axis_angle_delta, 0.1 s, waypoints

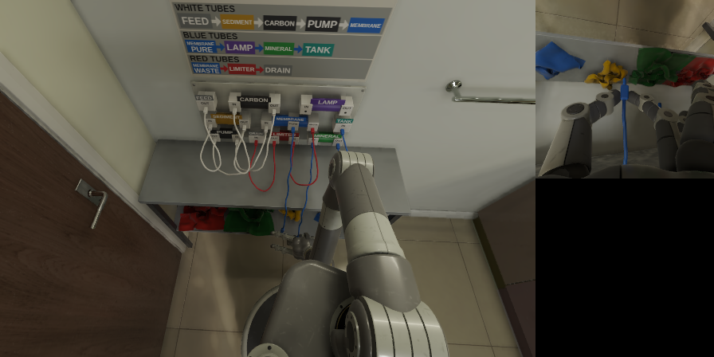R 388 190 615, 49 37 -79, -47 87 11, 7, tips 0 -18 175, 30 114 166, 0 13 178, -30 113 167. Base. Head 22 60. Camera 2 182 1771, 47 19 -86, 37 -93 0

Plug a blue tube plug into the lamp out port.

position: 0.2 -0.5 1.5; rotation: -0.32 0.63 0.71 0.2; gripper: 0.0; thumb: 0.0 2.2 -1.0; index: 0.0 -0.7 0.4; middle: 0.0 -3.3 -1.8; ring: 0.0 -0.3 0.2
base: 0.0 0.0 0.0
